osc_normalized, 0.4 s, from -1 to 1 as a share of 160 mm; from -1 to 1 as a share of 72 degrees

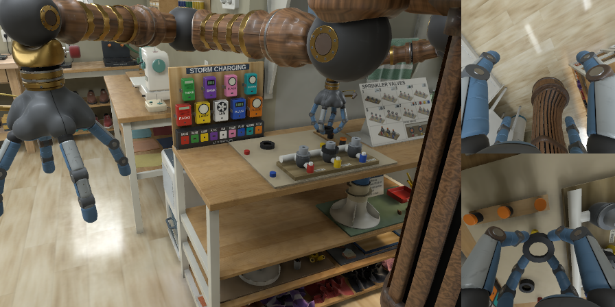R 592 -527 105, 1 -1 -100, -24 97 -1, 60, tips 0 -38 178, 40 0 178, 0 41 178, -40 0 178. L 375 623 327, -1 0 -100, 100 -1 -1, 195, tips 0 110 179, 110 0 179, 0 -110 179, -110 0 179. Camera -231 768 639, 68 -60 -41, -66 -75 0

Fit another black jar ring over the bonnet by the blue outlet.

[-0.538, 0.075, 0.195, -0.001, 0.002, 0.547, 0.54, 0.000, 0.000, 0.000, 0.000, 0.000, 0.000, 0.000, 0.000, 0.000, 0.000, 0.000, 0.000, 0.000, 0.000, 0.000, 0.000, 0.000, 0.000, -1.00, 0.000, 0.000, 0.000, 0.000, 0.000, 0.000, 0.000, 0.000, 0.000, 0.000, 0.000, 0.000]
